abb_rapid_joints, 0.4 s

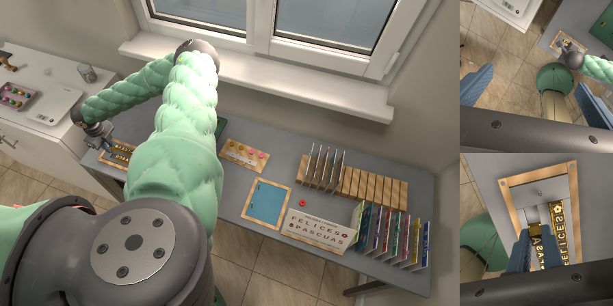R joints 75 -1 -119 83 76 -61 20, 618 238 841, 0 0 -100, 95 -30 0, 15. L joints 114 69 -100 112 102 -98 44, 677 426 1415, 0 0 -100, 0 -100 0, 110. Torso joints 915. Base. Camera 46 -337 1783, 51 7 -85, 7 -100 -4
T_ROB_R: MoveAbsJ [74.7,-1.0,-118.5,83.4,75.6,-61.0,19.8], vmax, fine, tool0;
T_ROB_R: g_MoveTo 15.0;
T_ROB_L: MoveAbsJ [114.3,68.7,-100.4,112.5,102.4,-97.9,43.8], vmax, fine, tool0;
T_ROB_L: g_MoveTo 110.0;
Set_torso [915.3];
Set_base [0.0,0.0,0.0];

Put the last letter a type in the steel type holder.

T_ROB_R: MoveAbsJ [73.0,-1.7,-119.0,81.7,74.5,-60.3,19.7], vmax, fine, tool0;
T_ROB_R: g_MoveTo 0.1;
T_ROB_L: MoveAbsJ [114.3,68.7,-100.4,112.5,102.4,-97.9,43.9], vmax, fine, tool0;
Set_base [-0.1,0.1,0.0];
